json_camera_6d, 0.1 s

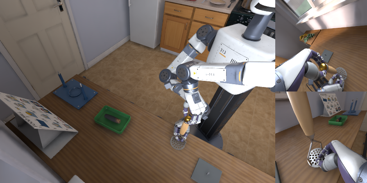R 244 277 895, -13 99 7, -98 -14 12, 0, tips 19 36 122, 17 55 122, 7 43 73, -10 41 64, -21 39 58. L 232 122 707, -1 68 73, -40 -67 62, 21, tips 15 -27 125, 24 -64 125, 6 -63 126, -10 -40 66, -21 -39 60. Base. Camera 854, 0 -69 -73
{"right": {"position": [0.244, 0.277, 0.895], "rotation": [-0.131, 0.055, -0.990, -0.983, -0.139, 0.123], "gripper": 0.000, "thumb": [0.019, 0.036, 0.122], "index": [0.017, 0.055, 0.122], "middle": [0.007, 0.043, 0.073], "ring": [-0.010, 0.041, 0.064], "little": [-0.021, 0.039, 0.058]}, "left": {"position": [0.232, 0.122, 0.707], "rotation": [-0.915, 0.291, -0.279, -0.403, -0.670, 0.623], "gripper": 0.021, "thumb": [0.015, -0.027, 0.125], "index": [0.024, -0.064, 0.125], "middle": [0.006, -0.063, 0.126], "ring": [-0.010, -0.040, 0.066], "little": [-0.021, -0.039, 0.060]}, "base": [0.000, 0.000, 0.000]}

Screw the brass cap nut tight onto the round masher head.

{"right": {"position": [0.243, 0.283, 0.903], "rotation": [-0.136, 0.071, -0.988, -0.982, -0.139, 0.125], "gripper": 0.009, "thumb": [0.015, 0.030, 0.124], "index": [0.015, 0.064, 0.125], "middle": [0.006, 0.043, 0.072], "ring": [-0.010, 0.041, 0.064], "little": [-0.021, 0.039, 0.058]}, "left": {"position": [0.231, 0.123, 0.708], "rotation": [-0.915, 0.292, -0.277, -0.403, -0.671, 0.623], "gripper": 0.004, "thumb": [0.017, -0.053, 0.117], "index": [0.022, -0.054, 0.122], "middle": [0.006, -0.053, 0.121], "ring": [-0.010, -0.040, 0.063], "little": [-0.020, -0.039, 0.057]}, "base": [0.000, 0.000, 0.000]}
